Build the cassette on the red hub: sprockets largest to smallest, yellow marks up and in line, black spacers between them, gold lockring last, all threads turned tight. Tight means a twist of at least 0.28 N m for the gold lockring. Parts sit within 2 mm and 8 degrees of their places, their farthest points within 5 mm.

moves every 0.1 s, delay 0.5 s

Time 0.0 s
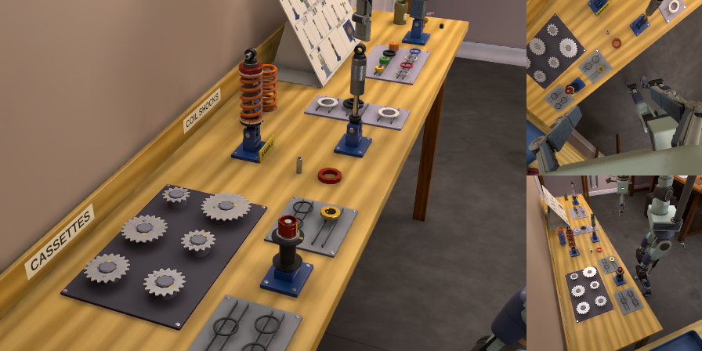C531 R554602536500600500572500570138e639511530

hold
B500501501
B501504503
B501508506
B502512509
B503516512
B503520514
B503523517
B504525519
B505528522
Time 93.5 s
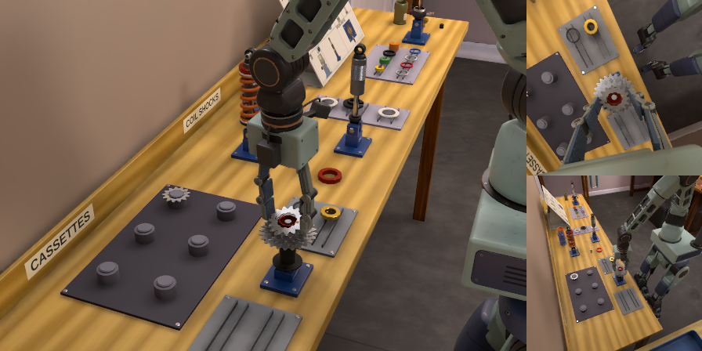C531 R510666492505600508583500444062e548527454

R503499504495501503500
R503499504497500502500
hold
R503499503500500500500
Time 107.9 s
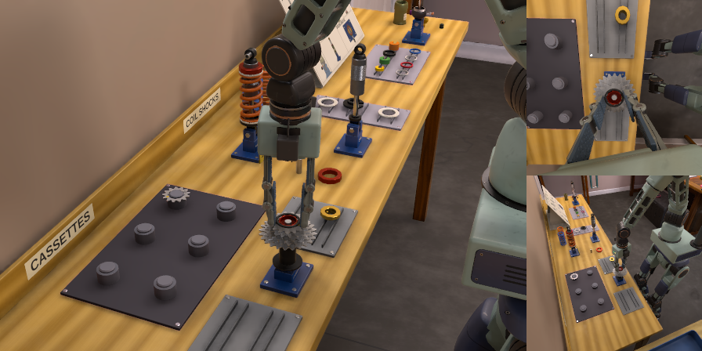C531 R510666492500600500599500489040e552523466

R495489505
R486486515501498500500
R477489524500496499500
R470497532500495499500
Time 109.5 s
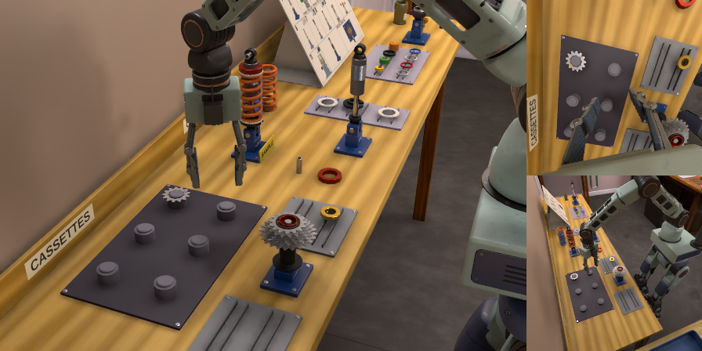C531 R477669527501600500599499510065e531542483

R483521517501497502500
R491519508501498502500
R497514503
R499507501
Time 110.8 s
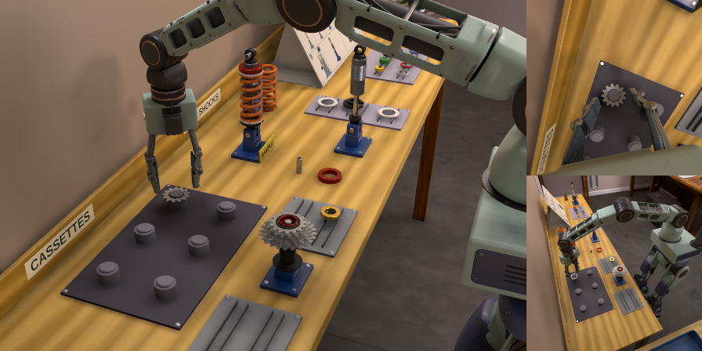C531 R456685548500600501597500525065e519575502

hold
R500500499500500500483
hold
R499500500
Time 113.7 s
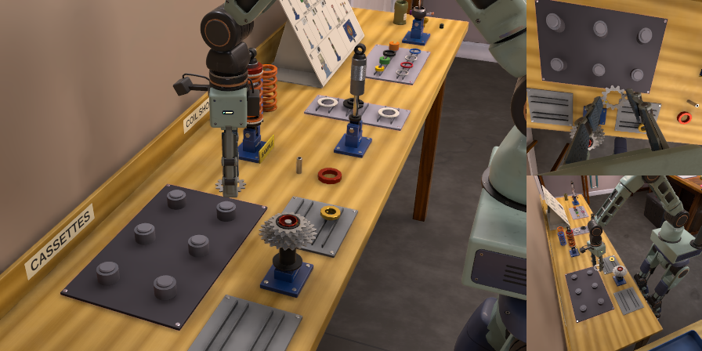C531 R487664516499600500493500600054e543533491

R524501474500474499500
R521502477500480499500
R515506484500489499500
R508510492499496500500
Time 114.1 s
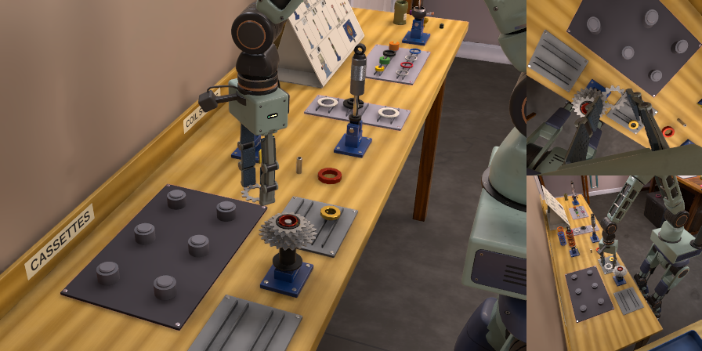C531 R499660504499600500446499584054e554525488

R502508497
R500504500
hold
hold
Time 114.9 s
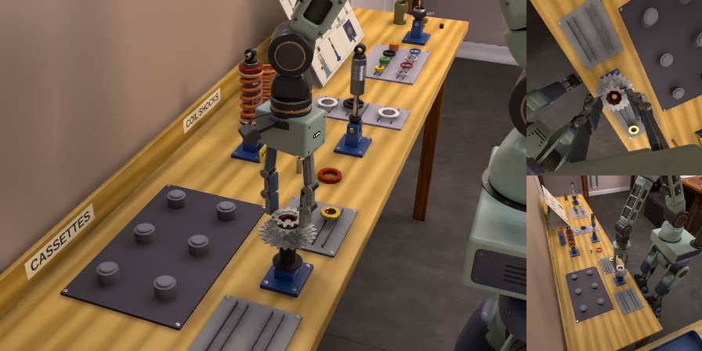C531 R511664492500600499419500558054e560521486

R502503503494500504500
R502504503
R501503500498500501500
R499502498
R499501498
R498500499
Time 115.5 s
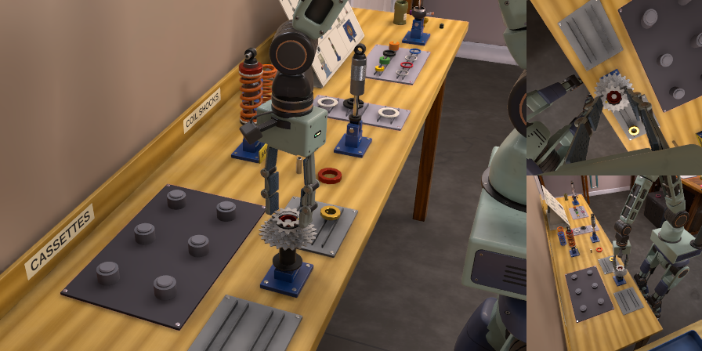C531 R511664493498600497419500558054e561521487

R498500499501500500500
R499501499502500499500
R500501499503500498500
R500501499503500498500
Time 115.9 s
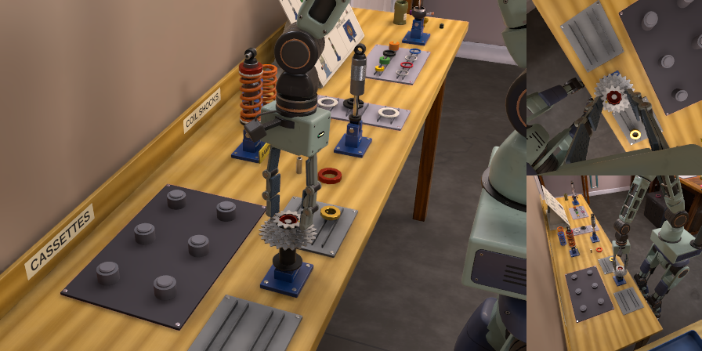C531 R511665493496600494419500558054e561521490

R500501500503500498500
R500500500502500498500
hold
hold
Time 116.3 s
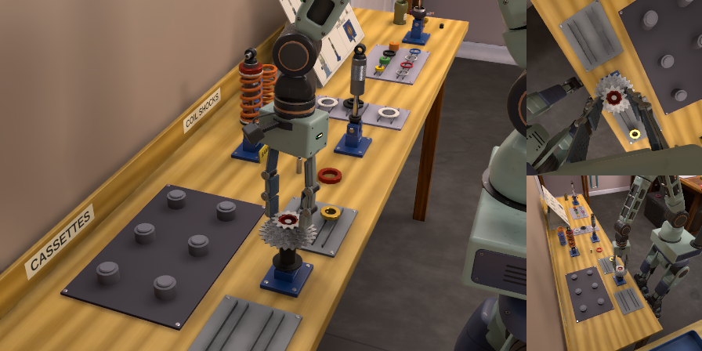C531 R511665493497600496419500558054e560521489

R500501500
R500502500
hold
R500502500
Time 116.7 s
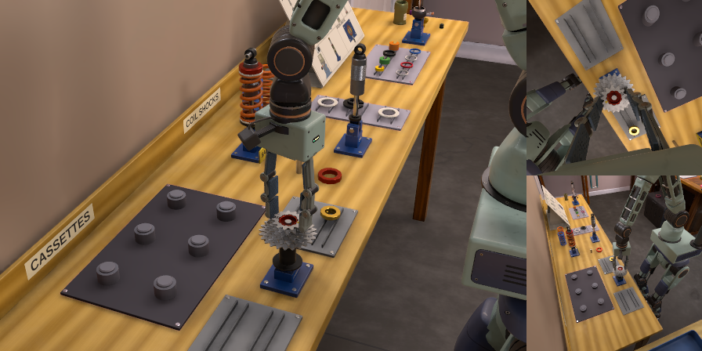C531 R511665492500600500419500558054e558522486

hold
hold
R500500500
hold
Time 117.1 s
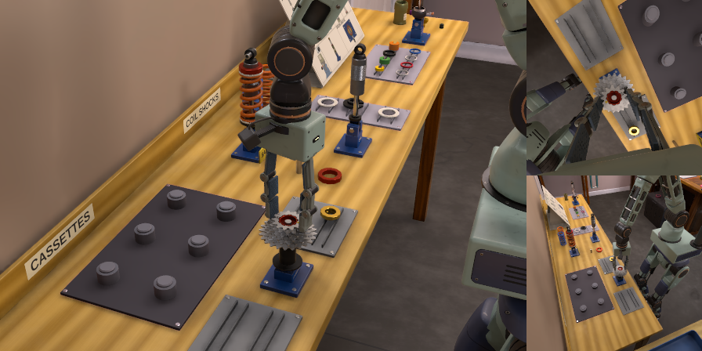C531 R511665492500600500419500558054e558522486

hold
hold
R500500500500500500510
R500500500500500500508
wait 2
R500498500
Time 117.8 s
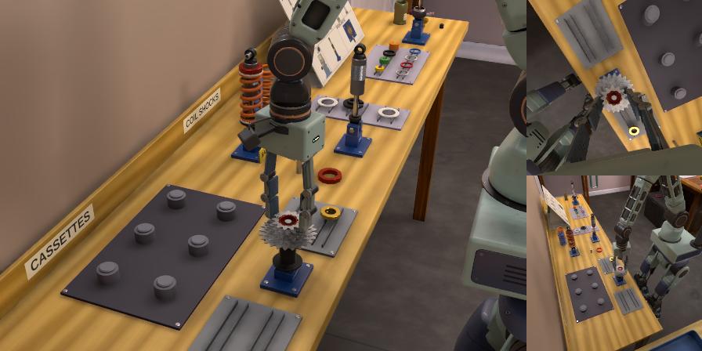C531 R511665492500600500419500558054e558522486

R500493501
R504489508
R512488521500498500500
R519492534500495500500
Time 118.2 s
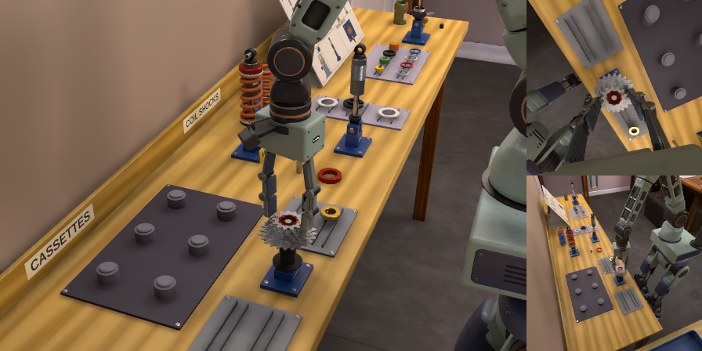C531 R511665492500600500419500558062e558522486

R523500542500494500500
R525509545500493500500
R524517543500493500500
R523523542500493499486
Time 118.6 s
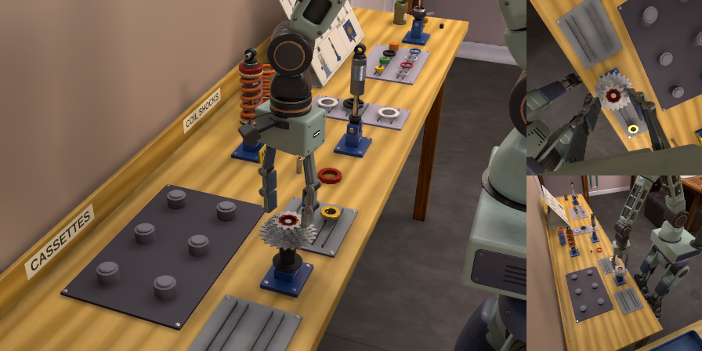C531 R511663494500600500419500558062e561520486

R522528540501493499500
R520531536501493500500
R516533529501494500500
R511531520501495500500
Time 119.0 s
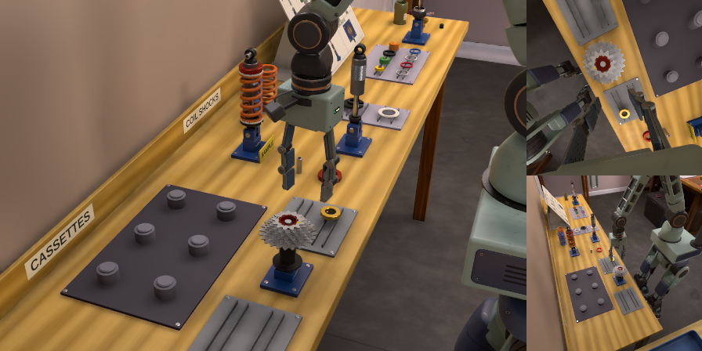C531 R520663511499600499414500551062e567520493

R505525511
R502517504
R500508500
hold
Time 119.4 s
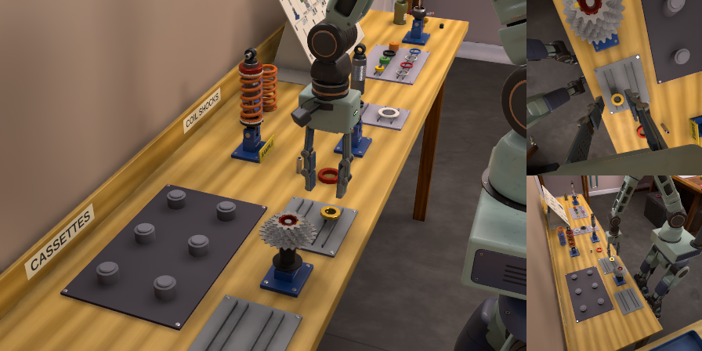C531 R529674529500600499409500541048e565527508

hold
hold
hold
R499505501500508500500
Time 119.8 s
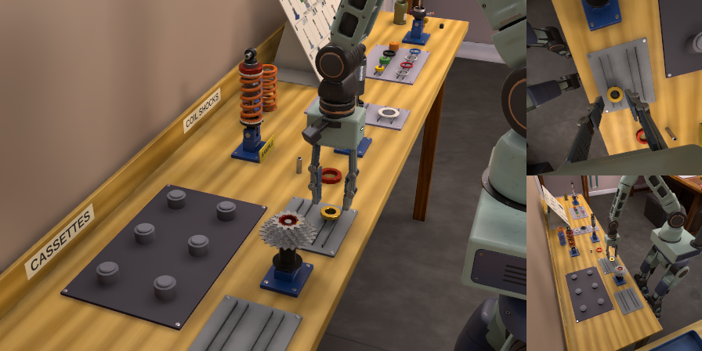C531 R532685534500600499407500537048e561534517

R499510501500515500500
R499510501500517500500
R500506501500515500500
R500503500500509500500
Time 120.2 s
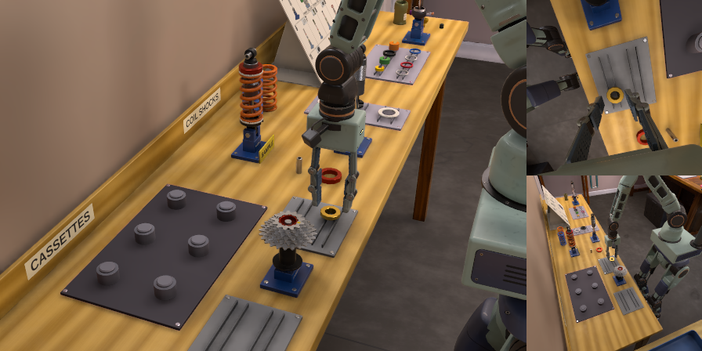C531 R532686534500600500407500537048e561535516

hold
hold
R500500500500500500484
hold
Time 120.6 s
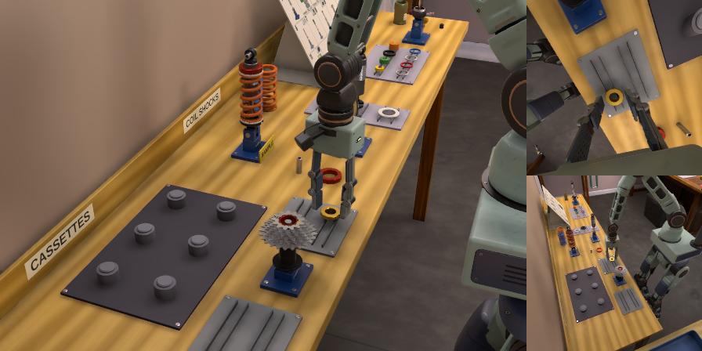C531 R532690535500600500417500555048e558537517

hold
hold
hold
hold
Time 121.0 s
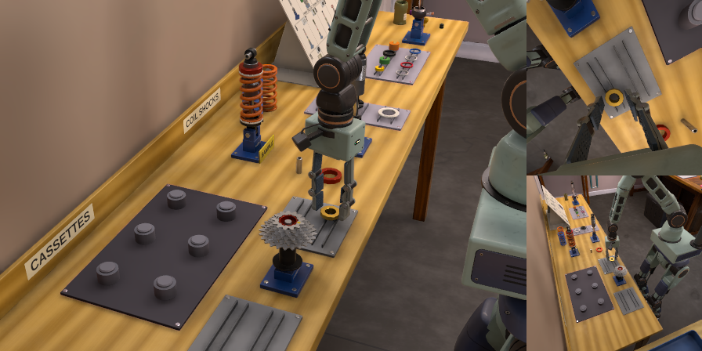C531 R532690535500600500420500560048e557537517

hold
hold
R500495500
R500488499500498500500
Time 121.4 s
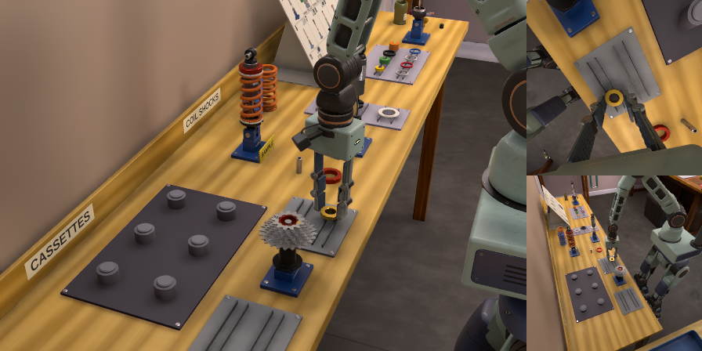C531 R532690535500600500420500560037e557537517

R498478497500491500500
R496470493500482500500
R492468485500474500500
R489469478500468500500
R487471476499466500500
R486471475499466499500
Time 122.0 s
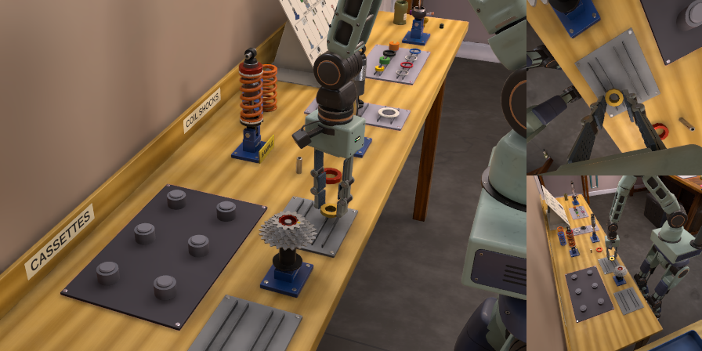C531 R532688534500600500419500559037e558536516

R485473473499466500500
R485476471499466500500
R484481469499466500500
R483486467499466500500
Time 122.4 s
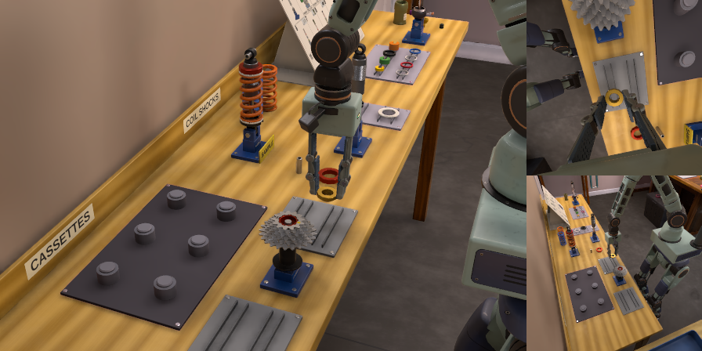C531 R529674528500600501403500525037e566527509

R482491466500466500500
R481496465500467500500e491500493
R482499466499470500500
R484502471499476500500
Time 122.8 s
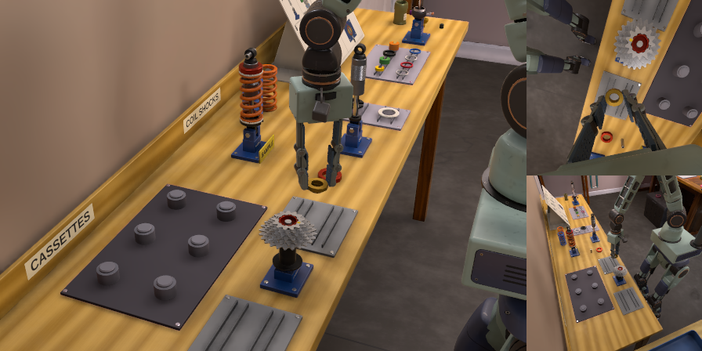C531 R523662516500600500404500473037e572521502

R490507481499486500500
R495510490
R498508496
R499503499500500501500
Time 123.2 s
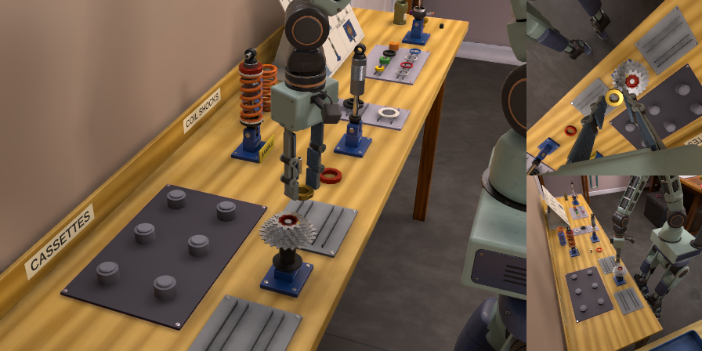C531 R515658501500600501430500429037e571520498

R500501500
hold
hold
hold
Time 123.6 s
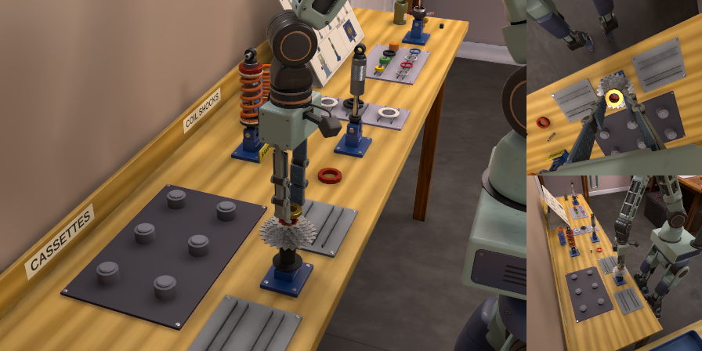C531 R511660492501600500449500414037e566522498

hold
R499501501
R499502501
R499503501
R499503500
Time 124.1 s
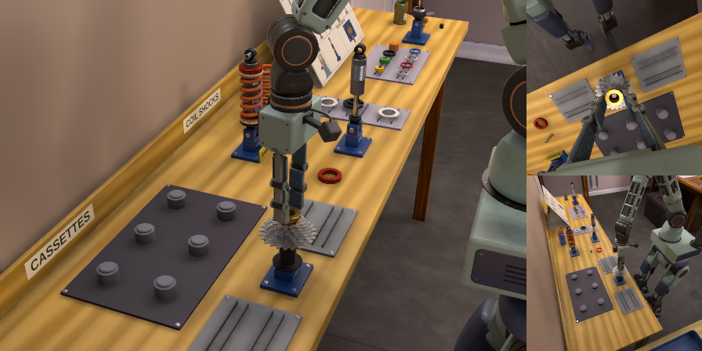C531 R511661492500600500449500414037e565522498

hold
R500500500
R500500500500500500500
hold
hold
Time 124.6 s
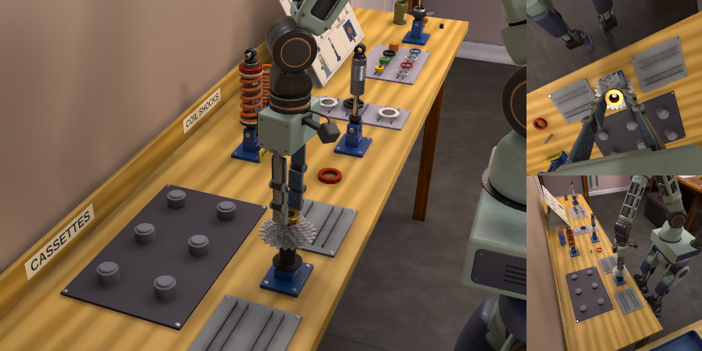C531 R510662492500600500449500414037e564523499

R500500500500503500500
R500500500500520500500
R500501500500538500500
R500501500500545500500
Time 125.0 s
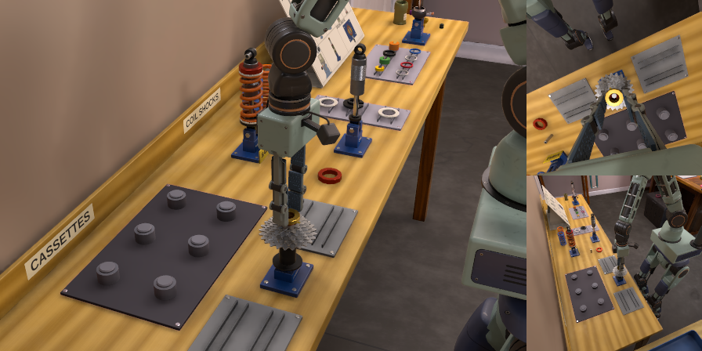C531 R510662492500600500449500414037e564523499

R500502500500546500500
R499502500500547500500
R499501499500547500500
R499501499500546501500
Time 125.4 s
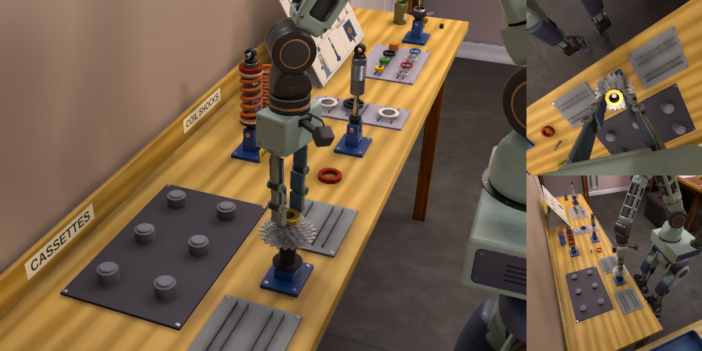C531 R510662492500600500432500427037e564523498

R499501499500546501500
R499501499500547500500
R499501499501547500500
R499502499501547501500
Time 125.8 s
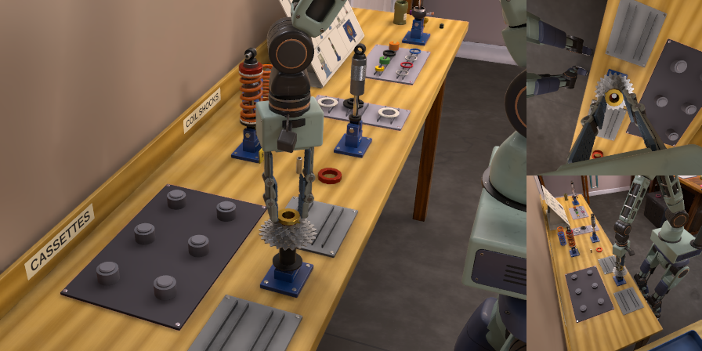C531 R510663492500600499401500489037e562522492

R498501499500547501500
R498501500500547501500
R498501500500547501500
R498501500500547501500
